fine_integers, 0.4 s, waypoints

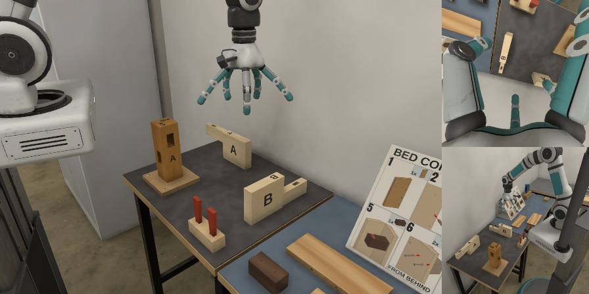R 538 51 1177, -1 -1 -100, 31 95 -1, 121, tips 0 -72 147, 113 -36 129, 40 54 147, -40 54 147, -113 -36 129. Base. Camera 220 -682 1434, 29 85 -44, 94 -34 -4
53827,5143,117717,-4965,-30963,160,12128,0,-7162,14700,11257,-3644,12879,3967,5418,14698,-3968,5418,14698,-11256,-3645,12879,0,0,0

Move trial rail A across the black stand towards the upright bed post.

56192,13203,112935,-8269,-30264,40,9196,0,-5947,14697,11266,-3640,12870,2856,4001,14696,-2857,3999,14696,-11266,-3639,12870,-5,3,1
